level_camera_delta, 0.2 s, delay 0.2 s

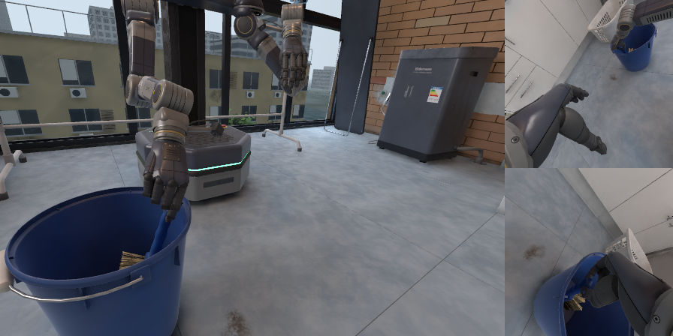R -151 268 413, -22 97 -10, 40 0 -92, 6, tips 15 32 123, 16 63 124, 7 45 63, -10 43 56, -22 42 51. L 106 23 814, 0 100 0, 0 0 100, 96, tips 15 12 123, 21 -106 124, 4 -106 125, -13 -107 122, -28 -104 102. Camera 529, 2 37 93, 100 -6 0

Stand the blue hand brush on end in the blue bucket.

R510503507496500511494t503534484i506468484m500500500r500500500l500500500 L500500500500500500500
